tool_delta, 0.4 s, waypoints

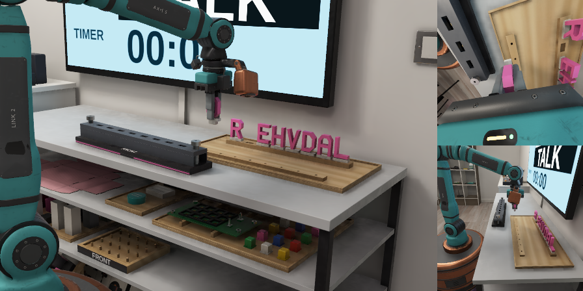R -8 286 1428, 0 100 1, 62 -1 78, 14. Base. Camera 416, 1 25 97, 100 -3 0

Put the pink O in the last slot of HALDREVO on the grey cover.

R510402514501500501487 B500500500
